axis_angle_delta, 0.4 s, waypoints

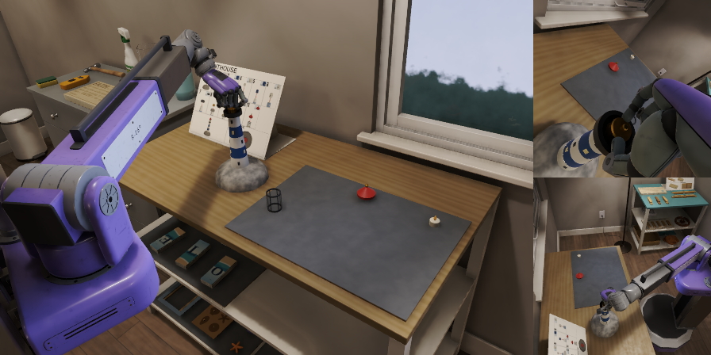R 593 354 1048, 0 0 -100, 43 -90 0, 7, tips 18 28 105, 19 66 105, 7 33 70, -8 28 64, -17 31 56. Camera 23 -703 1565, 45 71 -54, 81 -58 -9

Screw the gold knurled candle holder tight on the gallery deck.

position: 0.0 -0.1 0.0; rotation: -0.01 0.00 1.00 5.1; gripper: 0.7; thumb: 0.0 -0.1 0.0; index: 0.0 0.1 0.0; middle: 0.0 0.0 0.0; ring: 0.0 -0.1 0.0; little: 0.1 0.0 0.0
